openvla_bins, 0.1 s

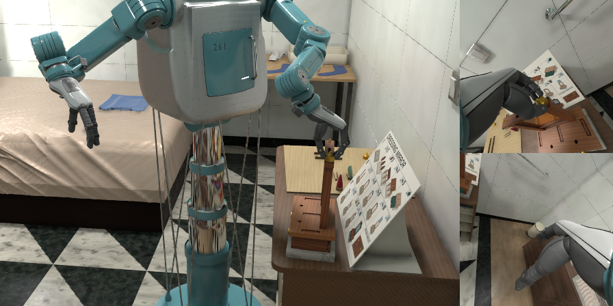R -355 -45 1263, -1 92 38, 65 30 -70, 96, tips 15 -12 123, 21 106 124, 4 106 125. L 268 2 1401, 2 93 38, -100 4 -5, 19, tips 16 -29 124, 24 -63 125, 6 -64 125. Base. Camera 832, 1 -93 -38

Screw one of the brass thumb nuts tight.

128 128 128 128 128 128 255 128 128 128 128 128 128 128 128 128 127 128 128 128 157 139 11 127 129 128 128 128 128 128 128 128 128 128 128
